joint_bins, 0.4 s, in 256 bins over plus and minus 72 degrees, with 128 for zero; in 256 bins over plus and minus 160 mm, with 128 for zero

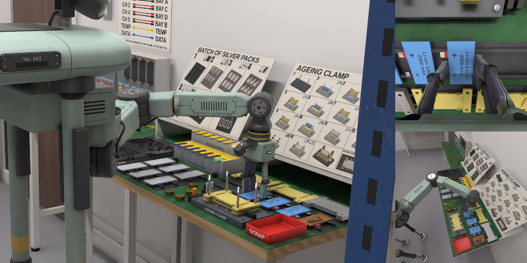R joints -46 97 85 100 82 94 128, 736 -42 829, 0 0 -100, 4 100 0, 47. Torso joints 582. Base. Camera -547 -1298 1424, 63 74 -23, 77 -64 4

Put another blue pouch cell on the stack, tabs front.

128 135 125 127 120 130 80 84 128 128 128 128
